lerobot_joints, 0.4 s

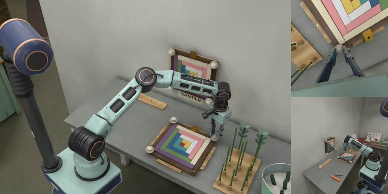R joints -7 71 -64 67 61 76 135, 609 -240 57, 0 0 -100, 13 99 0, 25. Torso joints 380. Base. Camera -365 -722 1205, 54 53 -65, 68 -73 -3
{"j1.pos": -7.0, "j2.pos": 70.8, "j3.pos": -64.2, "j4.pos": 67.3, "j5.pos": 61.4, "j6.pos": 75.6, "j7.pos": 135.4, "grip.pos": 18, "t1.pos": 379.7, "forward.pos": 0.0, "left.pos": 0.0, "turn_left.pos": 0.0}

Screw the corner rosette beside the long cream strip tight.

{"j1.pos": -5.6, "j2.pos": 68.3, "j3.pos": -59.6, "j4.pos": 67.0, "j5.pos": 56.7, "j6.pos": 73.3, "j7.pos": 101.9, "grip.pos": 27, "t1.pos": 379.3, "forward.pos": 0.0, "left.pos": 0.0, "turn_left.pos": 0.0}
